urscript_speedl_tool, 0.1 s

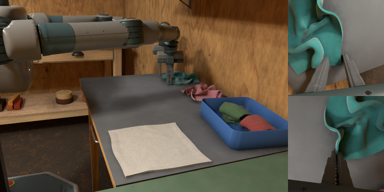R 146 387 1247, 5 98 17, 100 -5 -4, 3. L 130 388 1416, 5 100 0, -100 5 -4, 35. Base. Camera 1203, 1 35 94, 100 -3 0

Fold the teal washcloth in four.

speedl(in_tool([0.000, 0.000, 0.000, 0.00, 0.00, 0.00]), a=5) # right
rq_move(255) # right
speedl(in_tool([0.002, -0.008, 0.002, 0.00, 0.00, 0.00]), a=5) # left
rq_move(200) # left
set_base([0.000, 0.000, 0.00])
